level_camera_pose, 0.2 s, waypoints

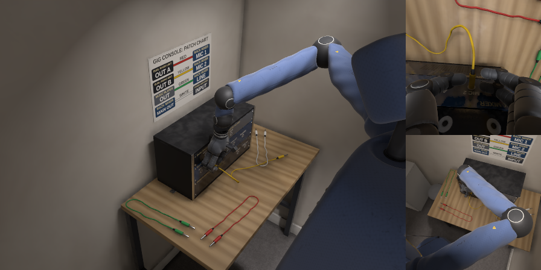R 63 958 1110, -8 99 7, -60 0 -80, 25, tips 0 -24 159, 15 23 160, -15 23 160. Base. Camera 1861, 0 58 82, 100 -1 0
R516739528492599507440500420025t500500500i500500500m500500500 B500500500

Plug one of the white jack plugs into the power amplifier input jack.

R521732527489599512438502422025
